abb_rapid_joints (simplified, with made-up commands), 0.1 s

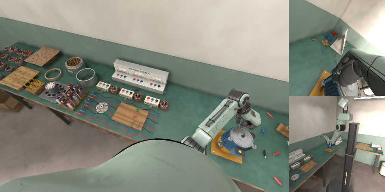R joints 30 30 81 -35 -88 56, 593 -419 200, 1 -7 -100, -2 -100 7, 0, tips 20 43 149, 22 71 151, 8 52 90, -13 48 80. Torso joints 753. Base. Head 19 54. Camera 101 24 923, 55 19 -81, 33 -94 0
MoveAbsJ [29.5,29.6,81.4,-35.3,-88.5,55.7], v10, fine, tool0;
g_MoveTo 0.0;
Set_thumb [19.9,42.7,148.8];
Set_index [22.2,70.7,150.6];
Set_middle [7.8,52.4,89.8];
Set_ring [-13.3,48.4,80.1];
Set_torso [753.1];
Set_base [0.0,0.0,0.0];
Set_head [19.2,54.4];

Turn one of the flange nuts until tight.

MoveAbsJ [31.7,29.5,81.7,-34.5,-88.0,53.9], v150, fine, tool0;
Set_thumb [19.8,41.8,148.7];
Set_index [21.2,70.8,150.1];
Set_middle [7.2,52.4,89.5];
Set_ring [-13.3,48.4,80.2];
Set_base [0.2,0.0,0.0];
Set_head [19.1,54.4];
